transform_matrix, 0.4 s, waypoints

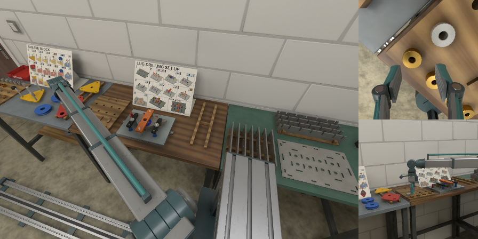R 784 -421 70, 0 0 -100, -62 -78 0, 48. Base. Camera -21 93 786, 20 -67 -72, -96 -29 0
matrix: 0.785 -0.620 -0.003 0.784 -0.620 -0.785 -0.003 -0.421 0.000 0.004 -1.000 0.070; gripper: 0.048
base: 0.000 0.000 0.000

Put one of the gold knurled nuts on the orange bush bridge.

matrix: 0.799 -0.602 0.003 0.796 -0.602 -0.799 -0.002 -0.420 0.004 0.000 -1.000 0.061
